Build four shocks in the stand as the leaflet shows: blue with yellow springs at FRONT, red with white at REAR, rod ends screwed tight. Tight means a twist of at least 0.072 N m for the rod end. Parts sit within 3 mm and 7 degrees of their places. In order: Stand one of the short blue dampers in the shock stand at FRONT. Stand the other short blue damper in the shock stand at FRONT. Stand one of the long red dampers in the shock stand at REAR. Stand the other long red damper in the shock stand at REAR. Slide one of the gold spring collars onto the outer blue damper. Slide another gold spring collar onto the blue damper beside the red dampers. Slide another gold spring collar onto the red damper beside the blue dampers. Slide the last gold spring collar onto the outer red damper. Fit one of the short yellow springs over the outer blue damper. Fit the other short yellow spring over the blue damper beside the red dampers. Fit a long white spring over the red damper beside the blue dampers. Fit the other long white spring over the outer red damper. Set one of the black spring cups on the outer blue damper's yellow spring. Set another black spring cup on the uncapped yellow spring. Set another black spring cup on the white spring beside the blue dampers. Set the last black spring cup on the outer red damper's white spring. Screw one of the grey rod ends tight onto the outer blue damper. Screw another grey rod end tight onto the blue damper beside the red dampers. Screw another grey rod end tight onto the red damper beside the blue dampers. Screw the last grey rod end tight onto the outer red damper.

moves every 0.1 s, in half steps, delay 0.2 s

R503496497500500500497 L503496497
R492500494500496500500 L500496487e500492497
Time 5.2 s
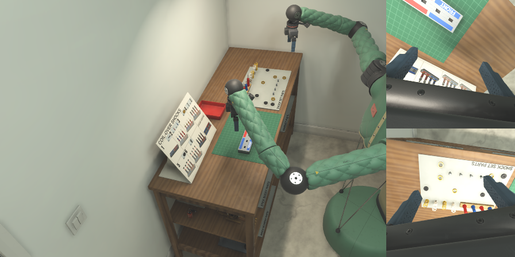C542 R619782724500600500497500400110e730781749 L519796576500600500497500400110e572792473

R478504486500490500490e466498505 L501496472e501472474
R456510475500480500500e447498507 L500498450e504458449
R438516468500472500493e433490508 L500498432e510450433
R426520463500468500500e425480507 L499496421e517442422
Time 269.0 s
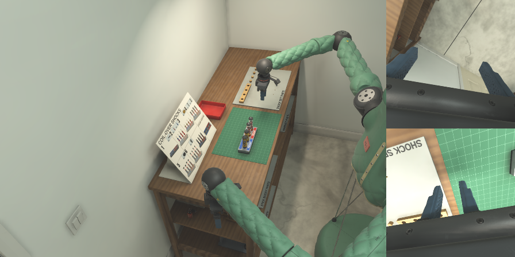C542 R567822655499600500463500407030e687765697 L488796443500600500497500400110e573769353

R527502549500464500500
R528502550502464501500
R529504549502464501500
R528502547500464500500
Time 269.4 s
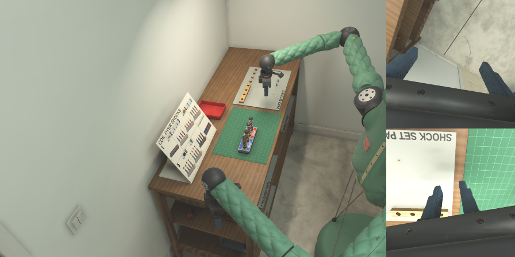C542 R573823667500600500491500400030e696760696 L488796443500600500497500400110e573769353

R528504550500464500500
R530504552500462500500
R529502549500462500500
R528502550503464500500
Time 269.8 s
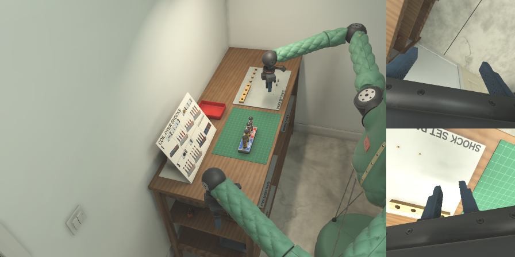C542 R579825678500600500519500402030e704754694 L488796443500600500497500400110e573769353

R527504549503464500500
R528502550500462500500
R529502549500462500500
R528504550502464501500e510504498
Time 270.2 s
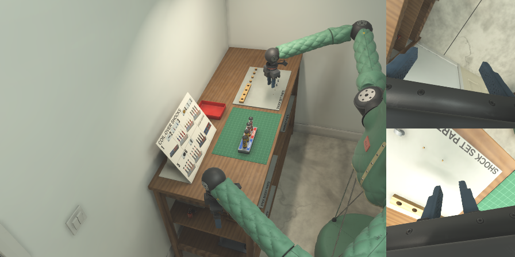C542 R585827690500600500546500411030e710750692 L489796443500600500497500400110e573769353

R527504549502464501500
R529506549500462500500
R529508549500464500500
R527514549500464500500
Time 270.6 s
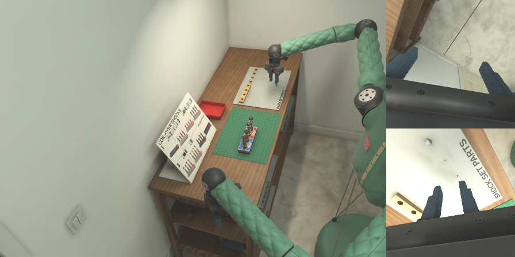C542 R590828700500600500567500426030e715749691 L489796443500600500497500400110e573769353

R527522549502464501500
R526530546503466500500
R520534533501474498500
R513536519500486500500
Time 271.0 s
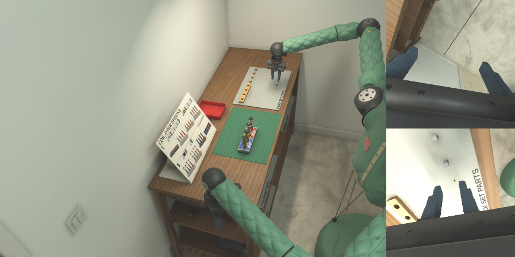C542 R596833712500600499587500451030e718747690 L488796443500600500497500400110e573769353

R505520507
R503504500
R503496497
hold
